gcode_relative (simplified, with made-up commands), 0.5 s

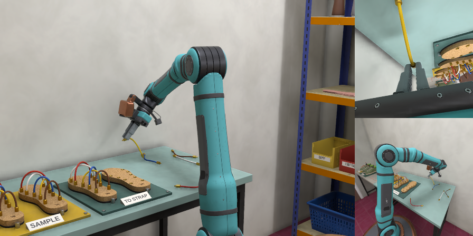R 703 -52 120, 4 64 -76, -100 5 -1, 10. Camera -980 1003 627, 77 -61 -21, -62 -79 1

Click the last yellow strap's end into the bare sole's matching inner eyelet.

G91 G1 X-80.5 Y62.9 Z21.0 A-21.7 B-1.3 C36.2 S0.3
